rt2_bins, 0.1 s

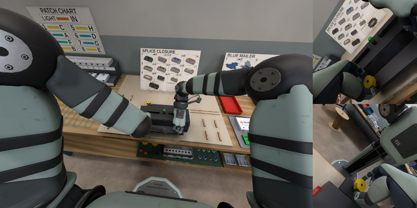R 399 -79 103, 0 0 -100, -100 8 0, 20, tips 13 17 104, 13 62 105, 5 36 62, -9 34 55. L 398 80 103, 1 0 -100, -99 -13 -1, 20, tips 13 -16 104, 13 -62 106, 5 -36 62, -8 -34 55. Base. Head 6 49. Camera 132 8 583, 65 7 -75, 10 -99 0

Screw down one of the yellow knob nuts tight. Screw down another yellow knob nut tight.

0 128 128 128 128 128 128 212 128 128 128 128 128 128 128 128 128 128 128 128 128 128 128 128 128 128 216 128 128 128 128 129 128 128 128 128 128 128 128 128 128 128 128 128
